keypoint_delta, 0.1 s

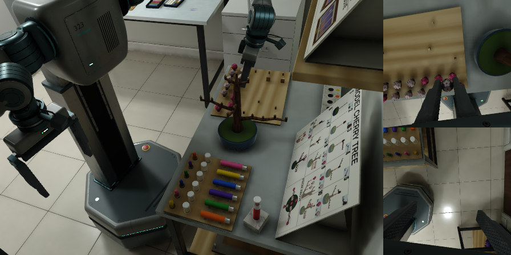R -372 580 464, 0 100 0, -56 0 -83, 128. L 114 727 946, -20 98 7, -33 0 -95, 25. Camera 868, -8 71 70, 99 11 0

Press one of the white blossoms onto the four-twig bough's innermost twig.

R500500500 L540466444509500524493500477
